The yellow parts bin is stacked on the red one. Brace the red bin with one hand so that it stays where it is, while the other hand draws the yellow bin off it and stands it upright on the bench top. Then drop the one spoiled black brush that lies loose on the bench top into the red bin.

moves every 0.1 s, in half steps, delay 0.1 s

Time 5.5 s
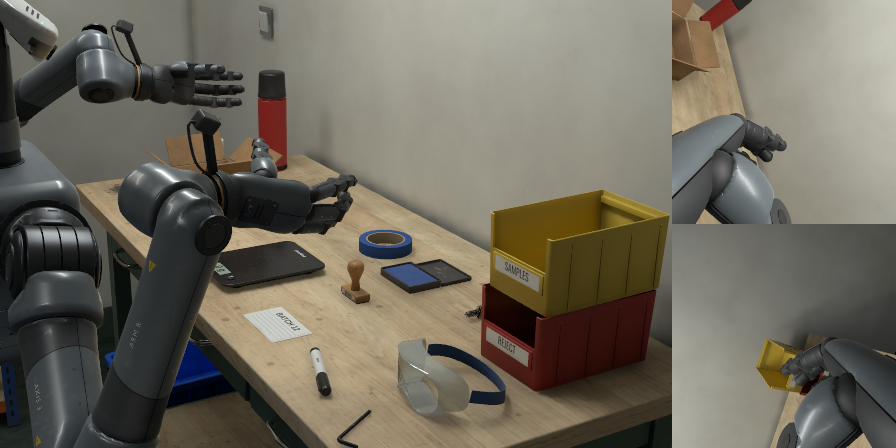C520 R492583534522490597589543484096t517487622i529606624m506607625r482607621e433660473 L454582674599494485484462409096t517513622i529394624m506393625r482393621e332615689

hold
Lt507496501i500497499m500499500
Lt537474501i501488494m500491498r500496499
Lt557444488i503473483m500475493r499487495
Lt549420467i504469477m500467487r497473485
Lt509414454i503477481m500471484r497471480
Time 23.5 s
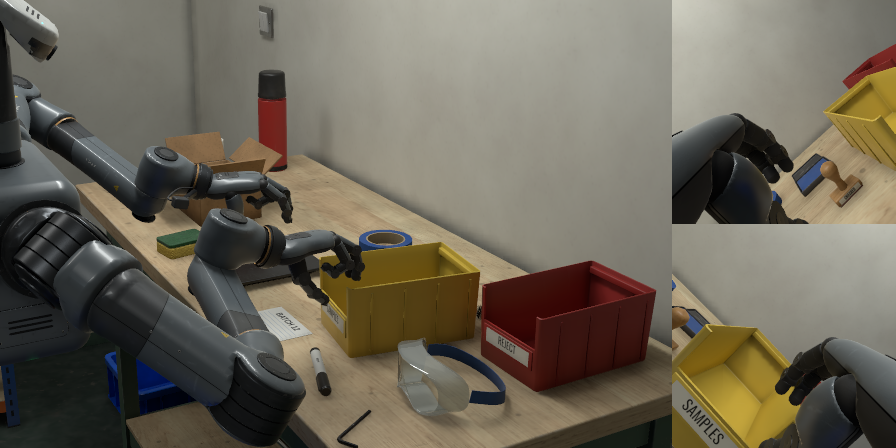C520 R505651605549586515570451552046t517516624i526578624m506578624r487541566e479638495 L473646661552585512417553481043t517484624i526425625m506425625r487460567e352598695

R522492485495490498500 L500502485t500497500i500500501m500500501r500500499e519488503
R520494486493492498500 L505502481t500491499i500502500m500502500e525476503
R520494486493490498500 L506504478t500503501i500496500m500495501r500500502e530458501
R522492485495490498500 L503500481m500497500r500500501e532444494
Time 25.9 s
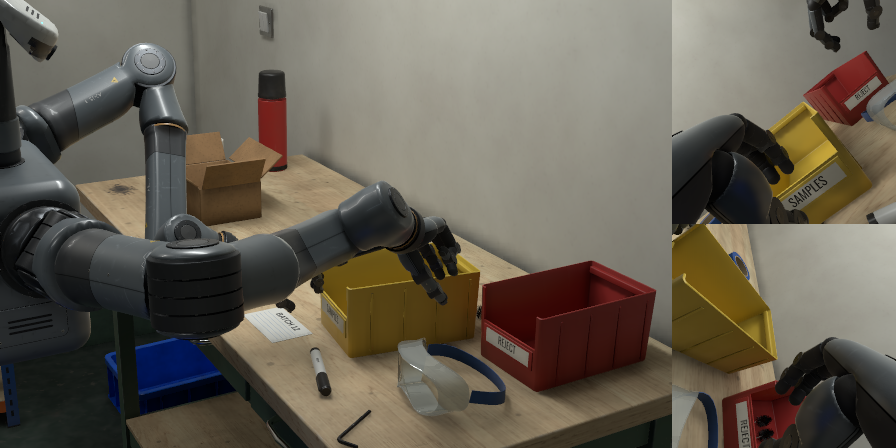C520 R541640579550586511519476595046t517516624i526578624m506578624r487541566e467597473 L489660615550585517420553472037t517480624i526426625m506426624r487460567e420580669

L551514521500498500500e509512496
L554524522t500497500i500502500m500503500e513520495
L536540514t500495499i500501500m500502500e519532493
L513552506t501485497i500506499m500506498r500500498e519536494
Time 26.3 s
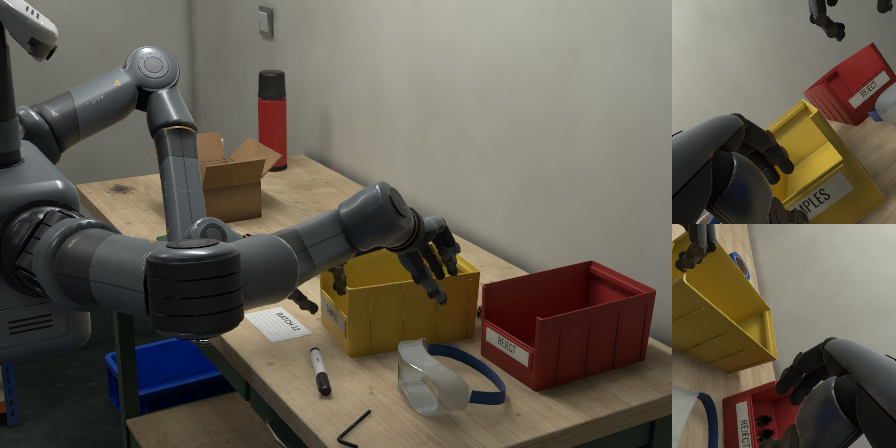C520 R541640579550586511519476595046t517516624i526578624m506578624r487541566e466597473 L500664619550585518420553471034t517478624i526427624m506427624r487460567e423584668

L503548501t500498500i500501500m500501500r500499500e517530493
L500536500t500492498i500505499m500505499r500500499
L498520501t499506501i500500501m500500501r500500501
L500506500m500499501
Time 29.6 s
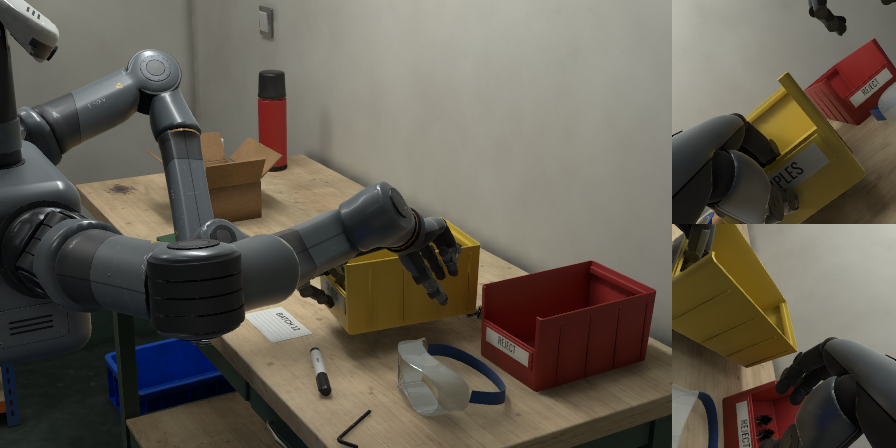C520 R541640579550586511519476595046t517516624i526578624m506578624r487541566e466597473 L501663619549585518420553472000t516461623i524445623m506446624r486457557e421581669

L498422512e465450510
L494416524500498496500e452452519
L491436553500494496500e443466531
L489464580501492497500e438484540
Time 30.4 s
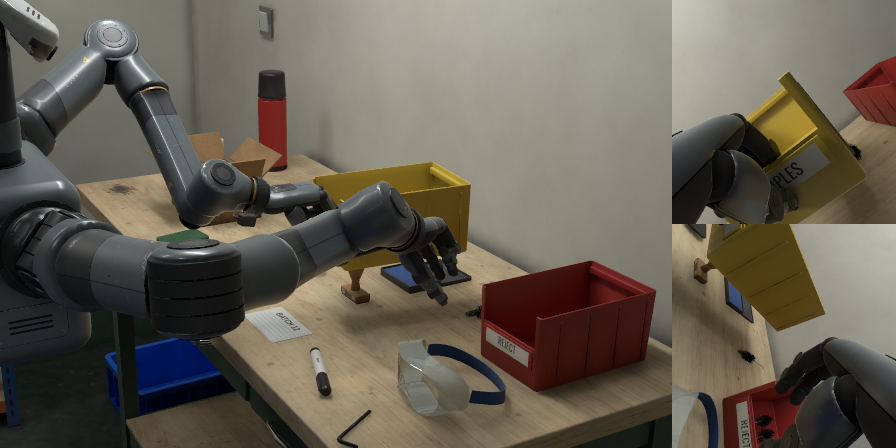C520 R541640579550586511519476595046t517516624i526578624m506578624r487541566e467597473 L498644644549585521422553466000t516460623i524444624m506445624r486457557e397572682

L486498596501492497500e438530540
R497500503 L487498598501492497500e438530533
R492496524497496499500 L489498597501492497500e441534530
R489494549495492498500 L489500597501492497500e448524521
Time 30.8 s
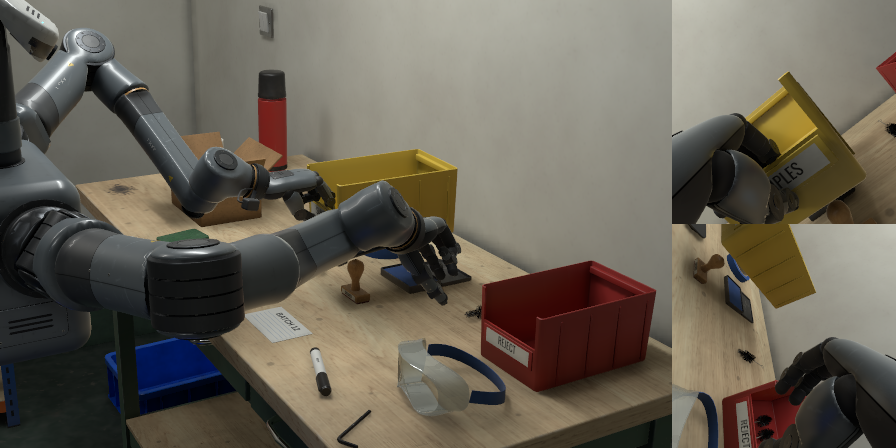C520 R540640579550586511519476595046t517516624i526578624m506578624r487541566e468598474 L496644666547585524424553461000t516460623i524445624m506445624r486457556e384579690

R492498572493490498500 L490502599501492497500
R499506584491488499500 L489504597501492497500
R511512588493488498500 L489504597501492497500
R522520584495490498500 L489504597503492497500e472508505
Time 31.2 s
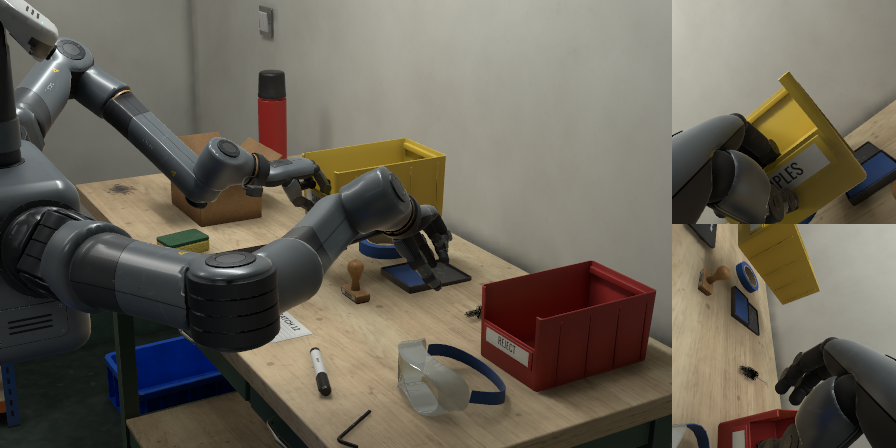C520 R540640596550586511511482598046t517516624i526578624m506578624r487541566e480607487 L494645687545585527427553457000t516460623i524445624m506445624r486457556e375582693

R528526581495490498500 L488504595503492497500
R532528580495492498500 L488506595501494497500
R535530577495492498500 L486508596501494497500i499511496m500516490
R537532576495492498500 L486510596501494497500
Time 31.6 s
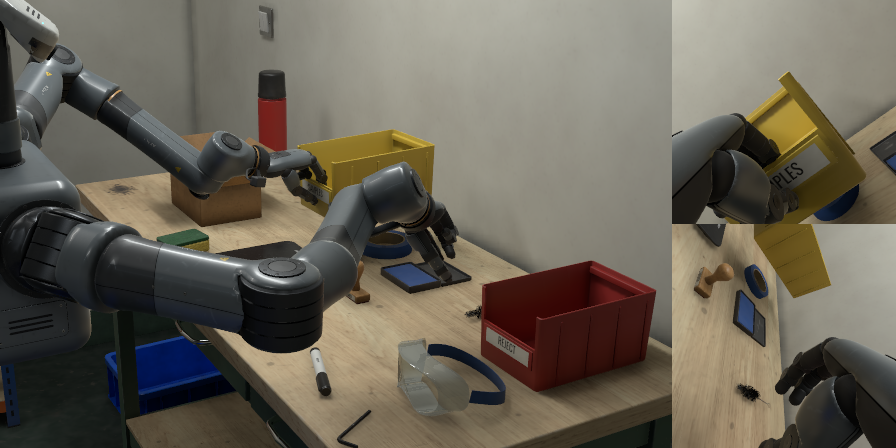C520 R547646614550586510504487599046t517516624i526578624m506578624r487541566e489614505 L492647709544585529429553453000t516460623i524445624m506445624r486457556e370585694

R538534575497492497500 L488510595501492497500e499510503
R541534572497492497500 L489512592503492497500
R544536567497494497500e508506590 L489516592503494497500
R545538566497494499500 L488526589501494497500
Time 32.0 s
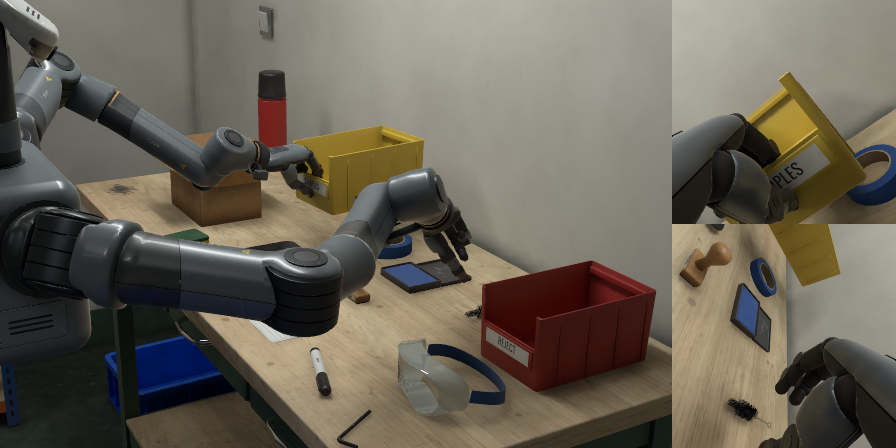C520 R555654631550586510497491600046t517516624i526578624m506578624r487541566e492617525 L490651731543585532432553450000t516460623i524445624m506445624r486457556e371588695

R550538566497494499500 L490546573501494497500
R550538562497496497500 L493566552
R541532550499496498500 L496566527
R534524538499498498500 L498554507
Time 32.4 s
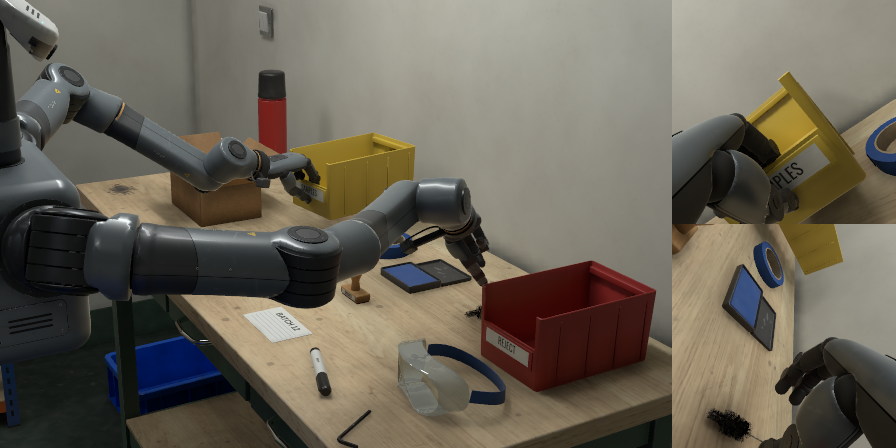C520 R566663645550586509493494600046t517516624i526578624m506578624r487541566e489618550 L488663746541585532433553447000t516460623i524445624m506445624r486457556e375598696

R524516523 L499542498
R510508509501500497500 L499536496
L499526496500500500500t504483493i500506498m500510495e511512500
L499510496t500498500i500501500m500501500
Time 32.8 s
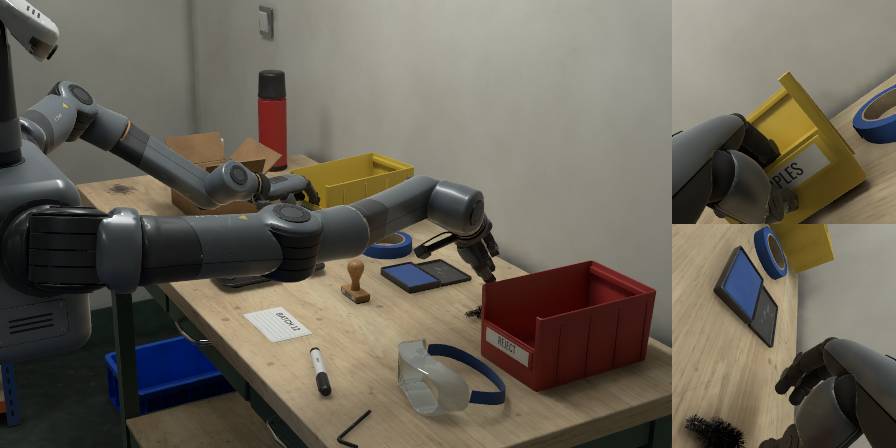C520 R570666650551585509491494599046t517516624i526578624m506578624r487541566e485617561 L488674746541585532433553447000t516460623i524445624m506445624r486457556e377603697

Lt500501500i500499500m500499500
L499500498t500501500i500499500m500498500
Lt500501499i500499499m500498499
Lt500501499i500498499m500498499
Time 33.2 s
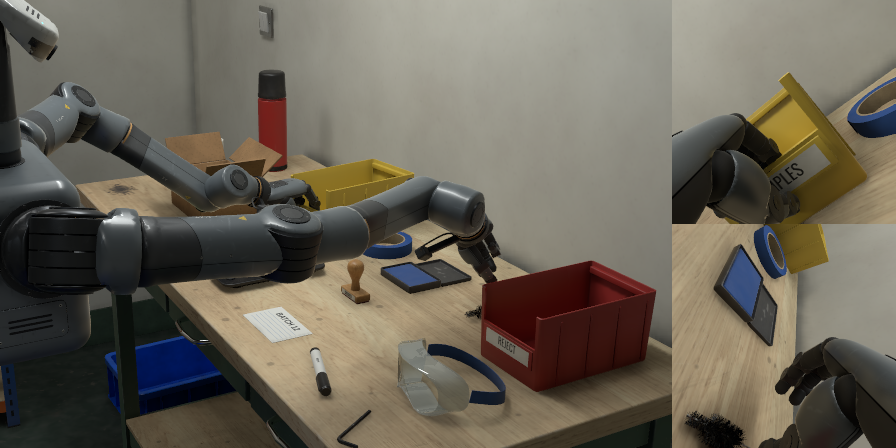C520 R570666649551585510492494599046t517516624i526578624m506578624r487541566e485617561 L488674746541585532433552447004t516463624i524442624m506443625r486457556e377603697

Lt501508500i501492500m500493500r500501503
R499500498 Lt501509500i501491501r500501505
Lt501506500i500495501r500501505
Li500500501m500498500r500501505
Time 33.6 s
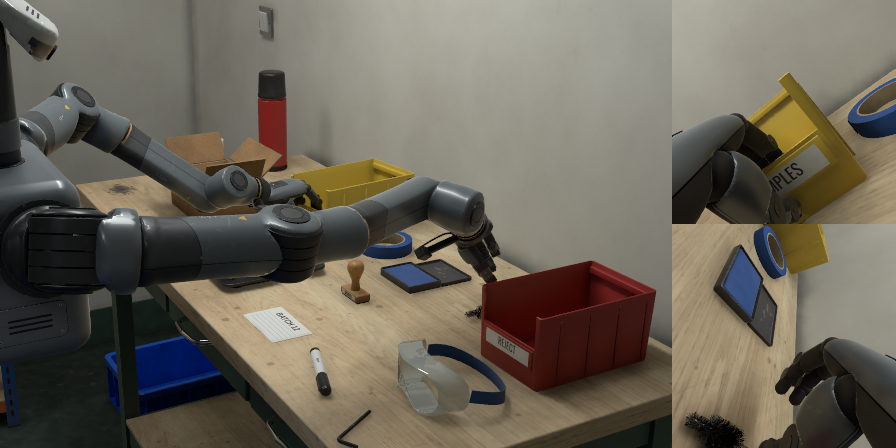C520 R570666649551585510492494599046t517516624i526578624m506578624r487541566e485617561 L488674746542585532433553448019t517471623i525434624m506437625r487458560e377603697

Lr500501505
Lt500500501r500501504
hold
hold
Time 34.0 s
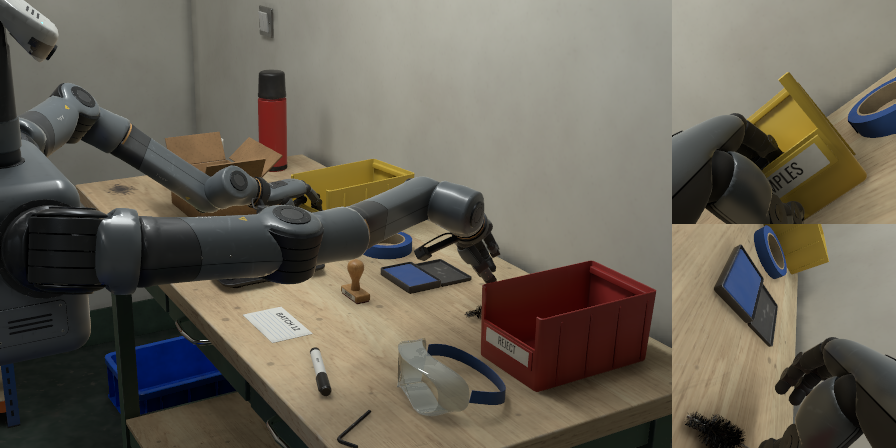C520 R570666649551585510492494599046t517516624i526578624m506578624r487541566e485617561 L488674746542585532433553448020t517472624i525435625m506435625r487460566e377603697

hold
R502512488500498500500 L500474500t500504500i500496500m500496500
R505528479500494500500 L500448500
R506536476 L489430489
R503540480500496500500t500502500i500498500m500498500 L473426476
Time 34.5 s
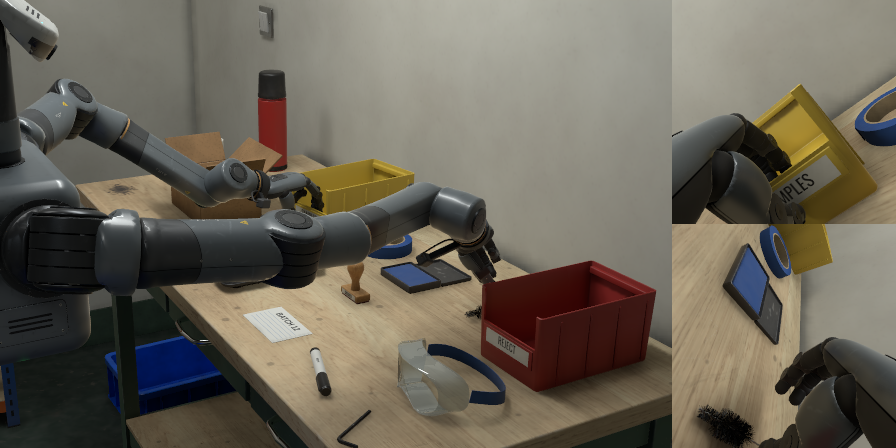C520 R570670647551585511489494599046t517516624i526578624m506578624r487541566e486620558 L488667746542585532433553448026t517475624i525432625m506432625r487460566e374598696

R500536489t500506500i500499500 L456440466m500499500
R499528496t500501500i500498500 L450460462e444464490
R498516501 L469480476
R500506500t500498500 L490496491
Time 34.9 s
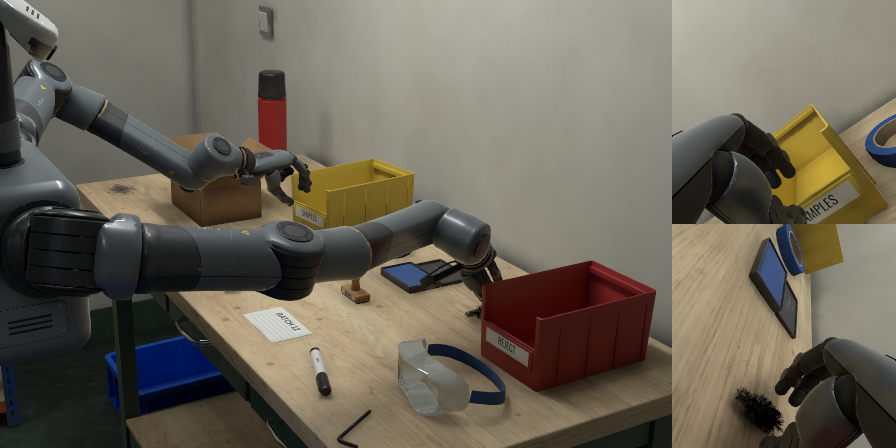C520 R570677645551585512488494599041t517519624i526577624m506576624r487541566e485623559 L479655739542585533433553448028t517475624i525431625m506431625r487460566e363590695

L502502499500500500500
hold
R500500500 L500500500
R498502501
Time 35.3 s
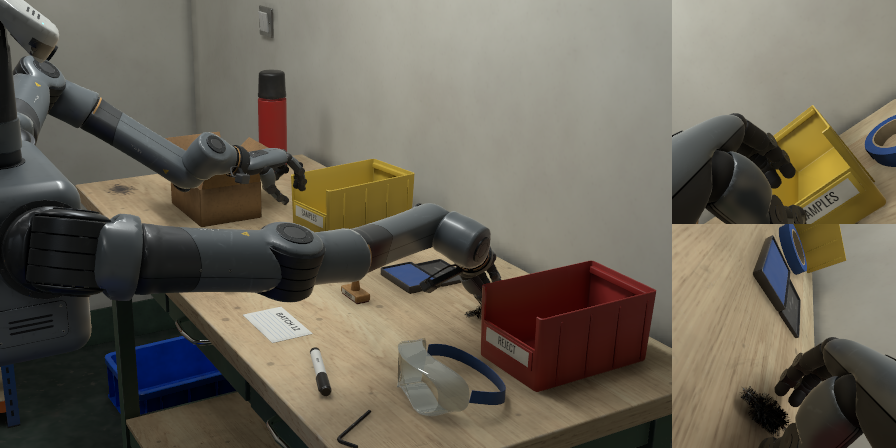C520 R571678645551585511488494599042t517517624i526576624m506576624r487541566e485623559 L479655738542585533433553448028t517475624i525431625m506431625r487460566e363590695

R498506501
R500508500
R502510499
R502508499
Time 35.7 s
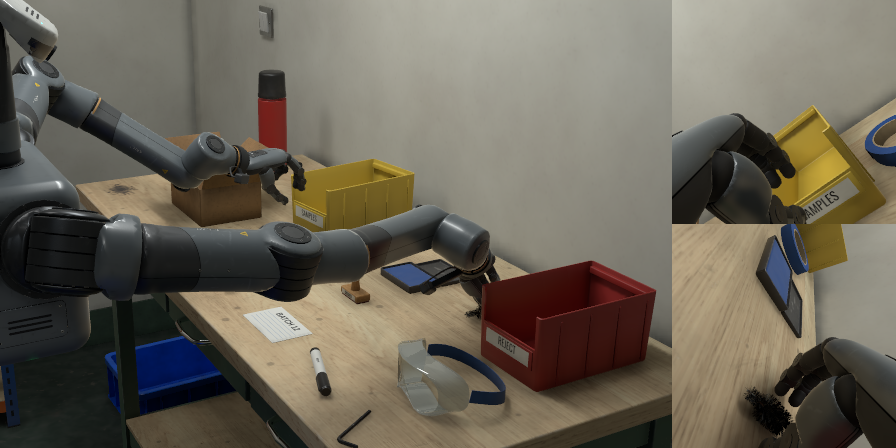C520 R571679645551585512488494599042t517517624i526576624m506576624r487541566e484623560 L479655738542585533433553448028t517475624i525431625m506431625r487460566e362590695

R499500498
hold
hold
hold
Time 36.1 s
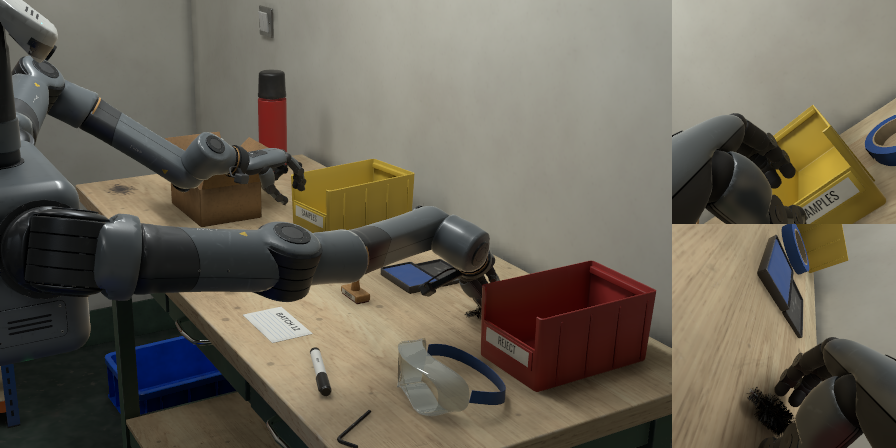C520 R570679645551585512488494599042t517517624i526576624m506576624r487541566e484623560 L479655738542585533433553448028t517475624i525431625m506431625r487460566e362590695

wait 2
R500502500
Rt500503500i500498500m500497500
R500504500t500505500i500496500m500495500
Rt500505500m500495500
Rt500505500i500496500m500495500
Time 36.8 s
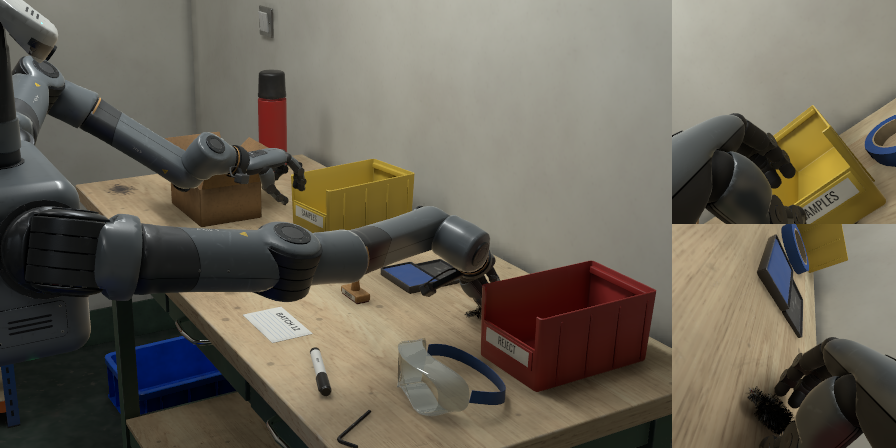C520 R570679645551585512488494599036t517521624i526575625m506572624r487541566e484623560 L479655738542585533433553448028t517475624i525431625m506431625r487460566e362590695

Rt500505500i500495500m500495500
Rt500504500m500495500
Rt500505500i500495500m500495500
Rt500504500i500495500m500495500
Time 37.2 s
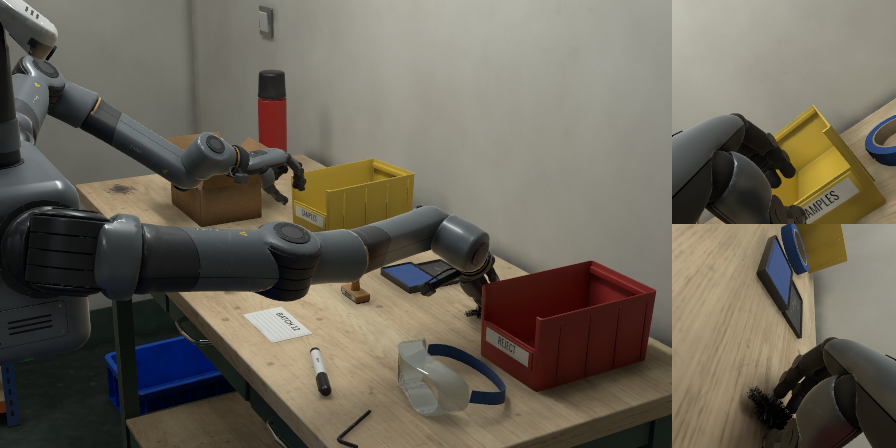C520 R570679645551585512488493599027t517526624i526572625m506566625r487541566e484623560 L479655738542585533433553448028t517475624i525431625m506431625r487460566e362590695

Rt500499500i499494500m500501500
Ri499494500m500501500
Ri499493500
Ri499493500
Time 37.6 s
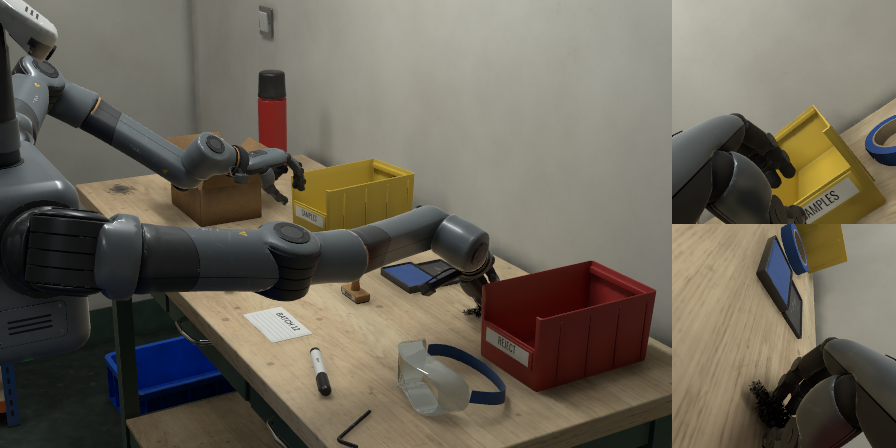C520 R570679645551585512487493599025t517526624i525568625m506566625r487541566e484623560 L479655738542585533433553448028t517475624i525431625m506431625r487460566e362590695

Ri499492499
Ri499491499
Ri499491499
Rt500506499i500496499m500497499
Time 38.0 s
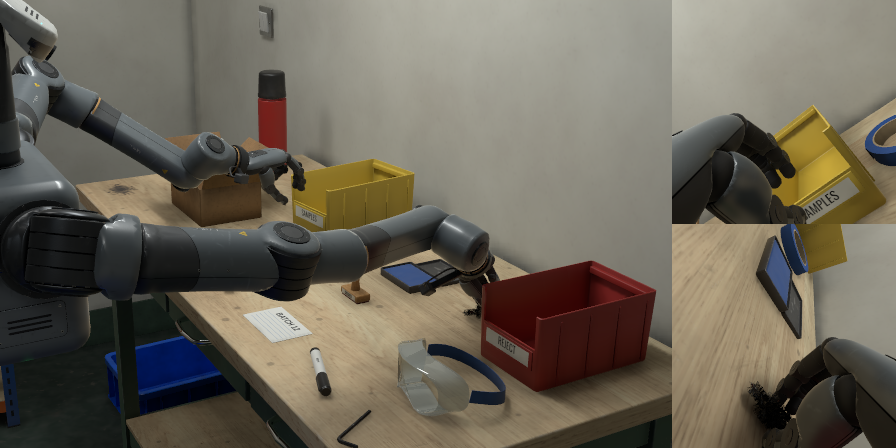C520 R570679645551585512487493599023t517525624i525562626m506566625r487541566e484623560 L479655738542585533433553448028t517475624i525431625m506431625r487460566e362590695

Rt501513497i500495498m500495498r500500498
Rt502519495i499492496m500493497r500500497
R503502497m500494498r500500497
R503486497i499489496m500494498r500500497
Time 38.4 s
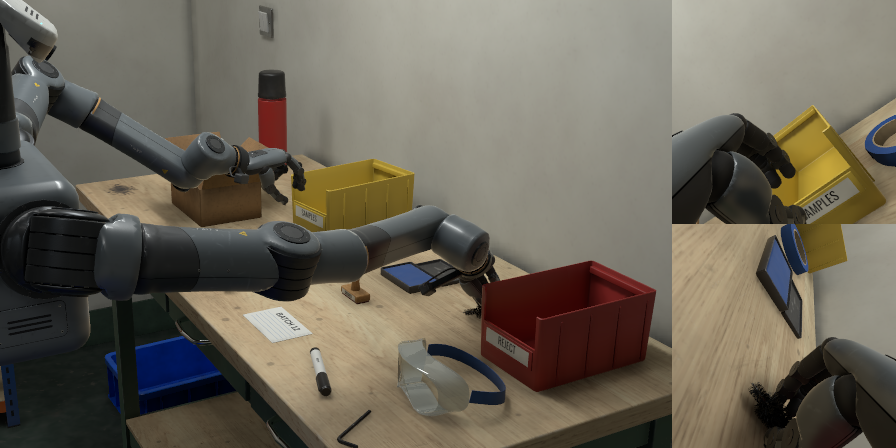C520 R570679645551585512488494599018t516528623i525563625m506564624r487541564e484623560 L479655738542585533433553448028t517475624i525431625m506431625r487460566e363590695

R501466497r500500497
R499446498t502511498i499491498m500497499r500500497
R498442501r500500497
R498462501
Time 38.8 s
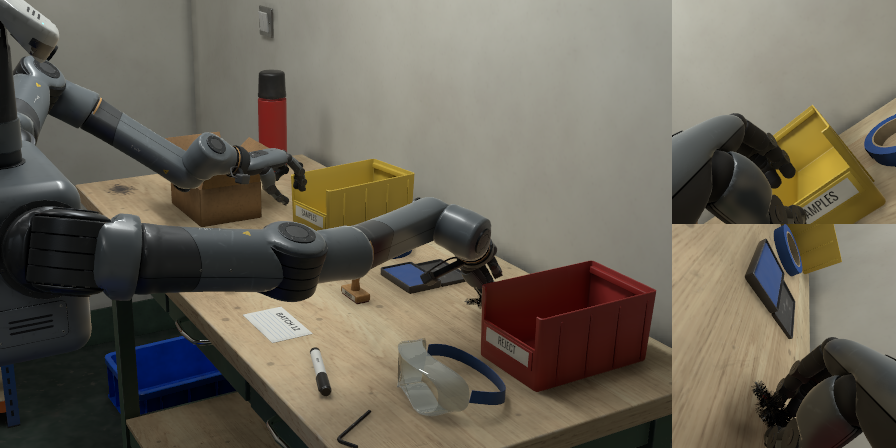C520 R571671644551585511488494599018t516528623i525562625m506563624r487541560e487620555 L479655738542585533433553448028t517475624i525431625m506431625r487460566e363590695

Rr500501497 L500500500
hold
hold
R506472487501496497500i499491497r500501499 L494496491t500502500i500498500m500498500
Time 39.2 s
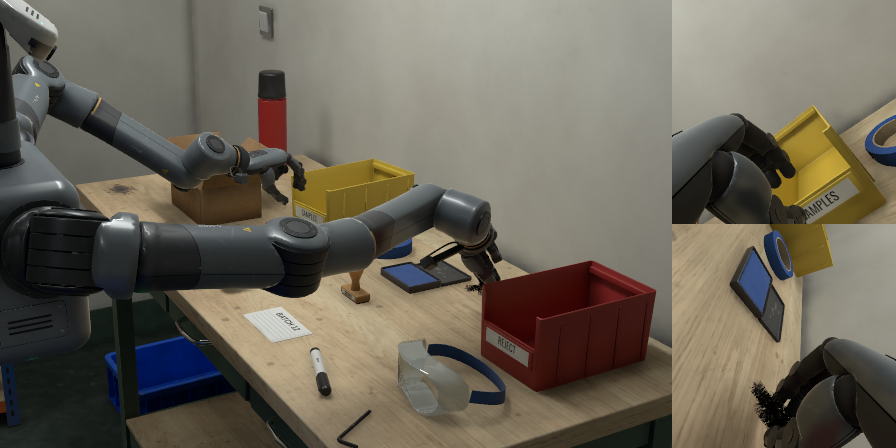C520 R571668645551585511488494599018t516528624i525562626m506563624r487542557e487620555 L479655738542585533433553448028t517475624i525431625m506431625r487460566e362590695

R512440471500494496500 L487494484t500508500i501492500m500493500
R515422462502492495500 L480490478t500513500i501487500m500488500
R517420457502490495500 L477488475t500514500i501487500m500487500
R523424450503488492500 L476488471
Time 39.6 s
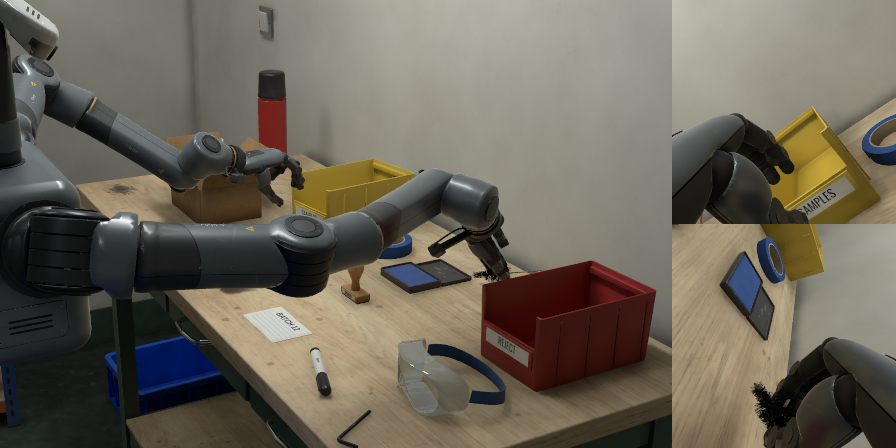C520 R573655639553583515482493598019t516528624i525562625m506563624r486542556e490615546 L476653735542585533433553448047t517485624i526421625m506421625r487460566e358589694

R527434442503486490500e513474456 L474490467
R532452429503484490500e508482454 L473488465
R535468420504480490500e505494457 L471486464
R539486414506480487500t503512497e507500463 L470488462
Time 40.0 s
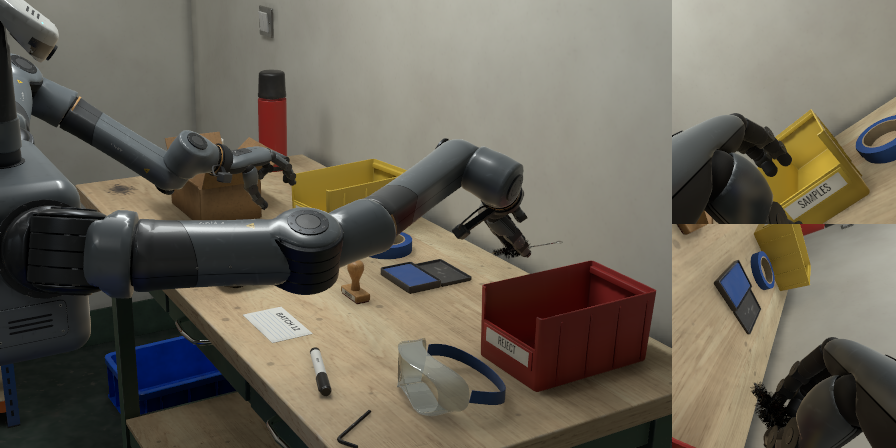C520 R580642625557579523471493595019t516528624i525562625m506563624r486542556e493612536 L470651728542585533434553448060t517492624i527416625m506415625r487460566e350588692

R540498415505480485500e504502473 L471488464
R537520421504480488500e501502491 L474488467
R533538431503484490500 L476490473
R522564457502490493500 L478492477
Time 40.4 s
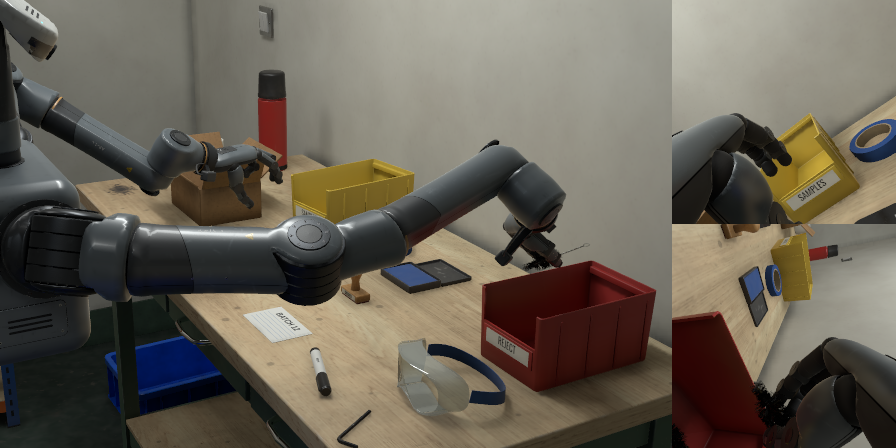C520 R588643607560572535456493590018t517528624i525562625m506563624r486542556e493612533 L464648720542585533433553448060t517492624i527416625m506415625r487460566e342588689

R507580484 L483492479
R501576497 L487494484
R500560500t501509498i499493498m500498500 L489496487
R500530500t500503499i500498499m500499500 L493498492
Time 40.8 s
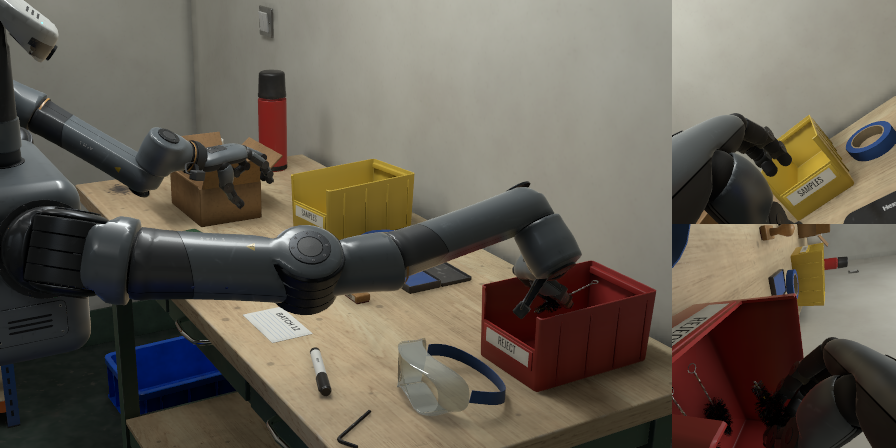C520 R590659603560571537453493588018t517528624i525562625m506563624r486542556e492618536 L460646716542585533433553448060t517492624i527416625m506415625r487460566e338588688

R500508500t500499500i500501500m500501500
Rt500499500i500501500
Rt500498500i500502500m500502500
Rt500498500i500502500m500503500
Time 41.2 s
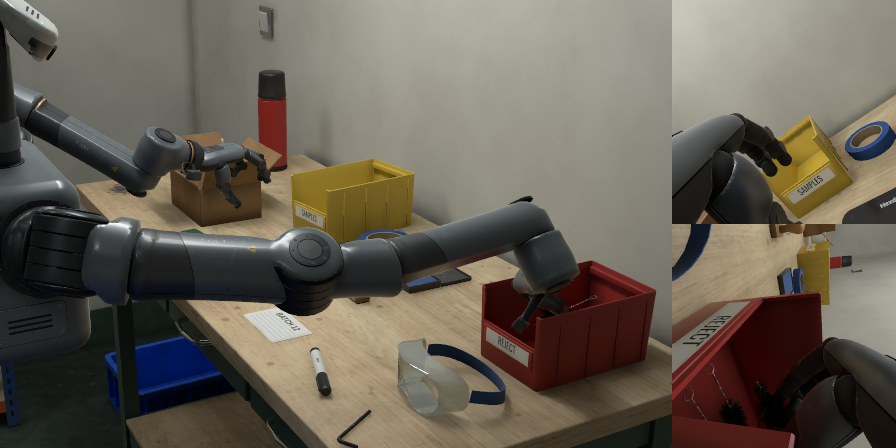C520 R590661603560571537453494588022t517526624i525564626m506564624r486542556e492618537 L459646715542585533433553448060t517492624i527416625m506415625r487460566e338588687

Rt500495500i501506500m500506500r500499502
Ri501508499r500499505
Rt500498500i501505499m500504500r500499505
Rr500499506
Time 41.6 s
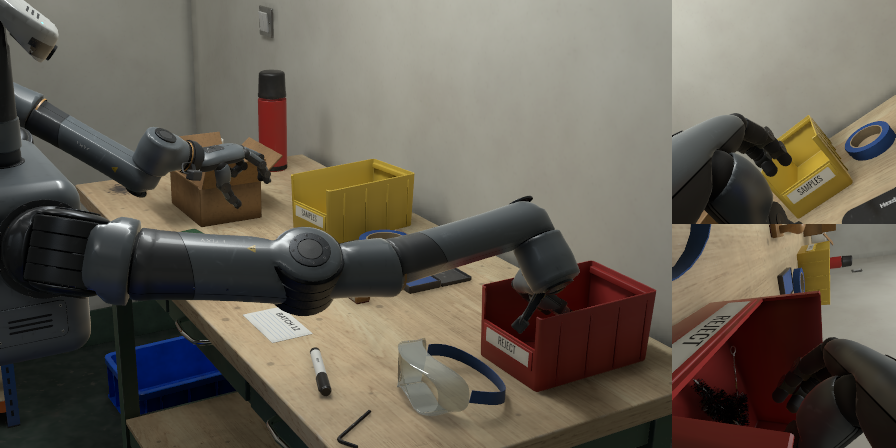C520 R590661603560571537453494588032t516521624i526571625m506570624r487541560e492618537 L459646715542585533433553448060t517492624i527416625m506415625r487460566e338588687

Rr500499505
Rr500499504
hold
Rr500500501
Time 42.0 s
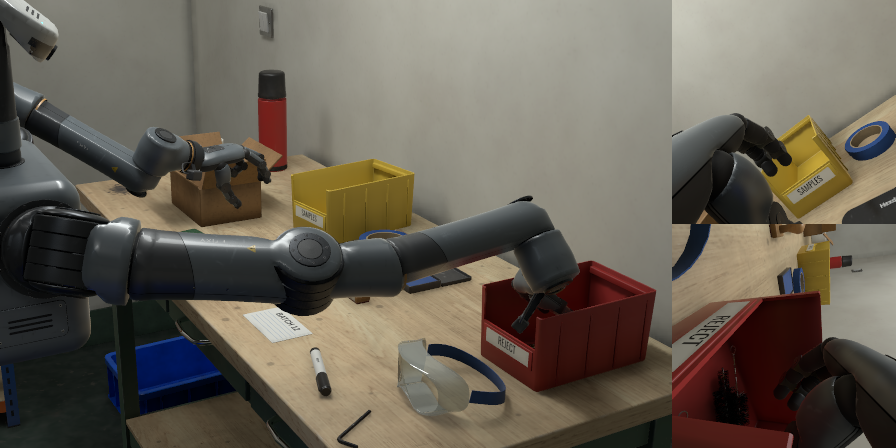C520 R590661603560571537453494588033t516522624i526572625m506571624r487540566e492618537 L459646715542585533433553448060t517492624i527416625m506415625r487460566e338588687

hold
R500494500t500499500i500501500m500501501
R500466500
R497432499t500498500i500502500m500503500
R489408494t500492500i501508500m500508500
R478402489t500487500i501513500m500513500e505478438
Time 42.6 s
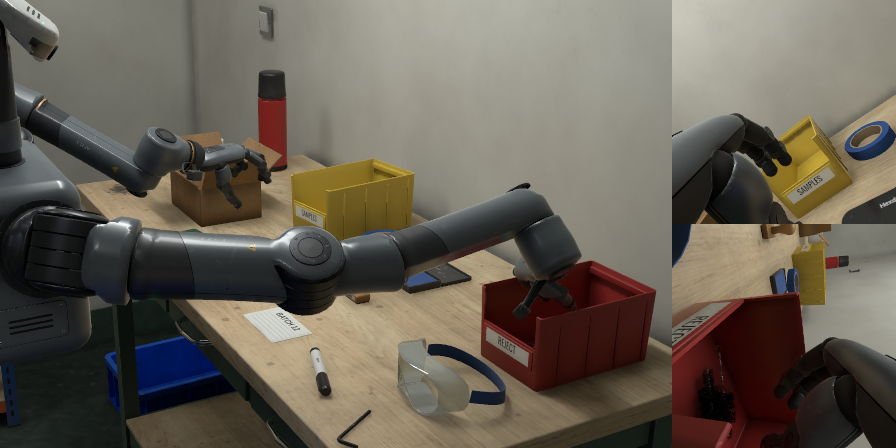C520 R589651603560571537453494588037t516520624i526574625m506574625r487540566e493615531 L459646715542585533433553448060t517492624i527416625m506415625r487460566e338588687

R460424479m500511500e500488412
R441452472e490502394
R428466464e480504390
R415468460e472494391
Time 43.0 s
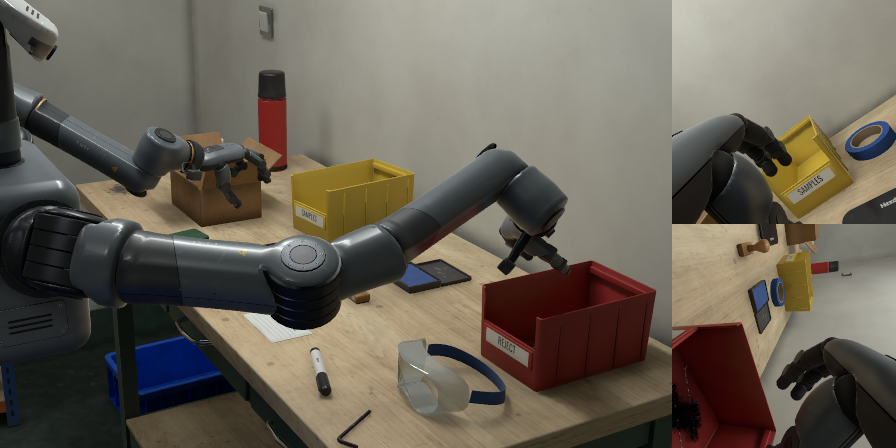C520 R579637598560571536454494588061t516508624i527586625m506586625r487540566e490614509 L459646715542585533433553448060t517492624i527416625m506415625r487460566e338589687

R412470462500498500500e464486398
R420474467e466480419
R446482478
R477492490
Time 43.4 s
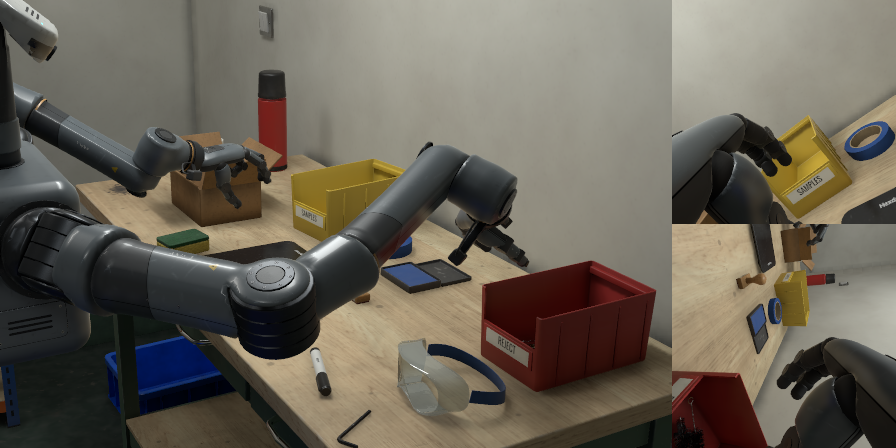C520 R562630591561571537453494588062t516508624i527586625m506586625r487540566e483610491 L459646715542585533433553448060t517492624i527416625m506415625r487460566e338589687

R497500499
hold
hold
hold
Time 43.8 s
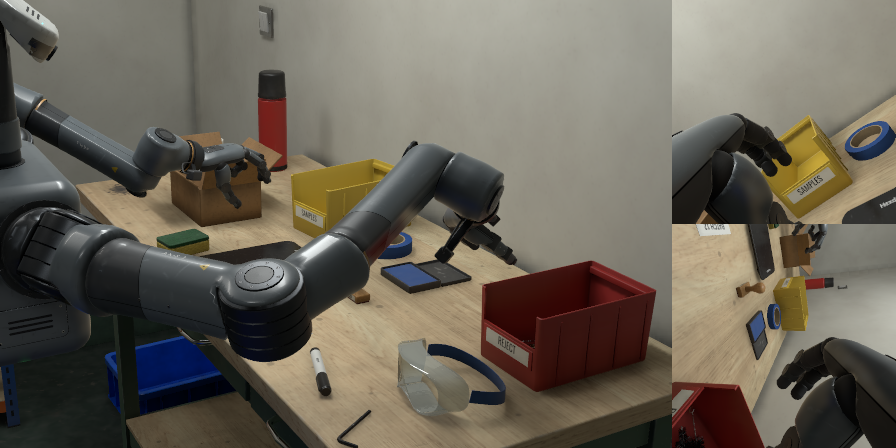C520 R560630590560571537453494588062t516508624i527586625m506586625r487540566e483610491 L459646715542585533433553448060t517492624i527416625m506415625r487460566e338589687

hold
R499496498
hold
hold
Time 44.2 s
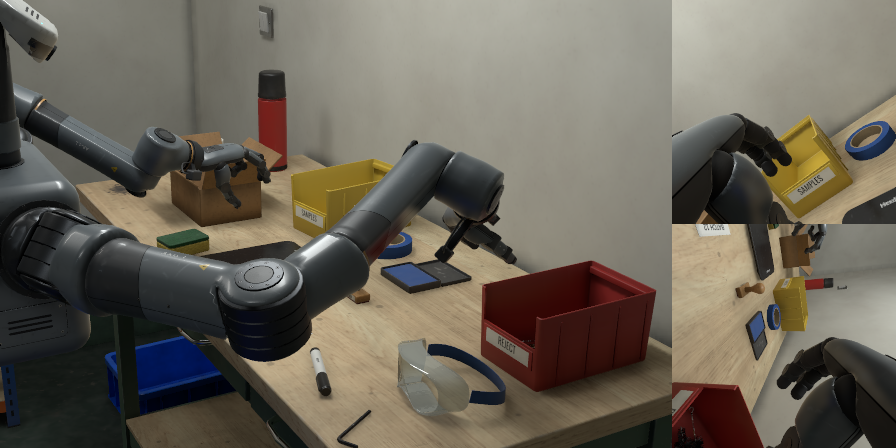C520 R560630590560571537453494588062t516508624i527586625m506586625r487540566e483610491 L459646715542585533433553448060t517492624i527416625m506415625r487460566e338589687

hold
hold
hold
hold
